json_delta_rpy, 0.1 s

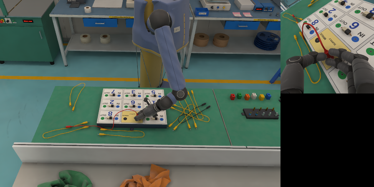R 486 -853 69, -60 -26 -76, -11 96 -25, 0, tips 0 -13 159, 15 12 161, -15 5 158. Base. Camera 1166 -1550 1194, -50 53 -68, 71 70 2

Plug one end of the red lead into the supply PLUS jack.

{"arm": {"position": {"x": 2.0, "y": 1.5, "z": 0.6}, "index": {"index_x": 0.0, "index_y": -1.0, "index_z": -0.5}}}
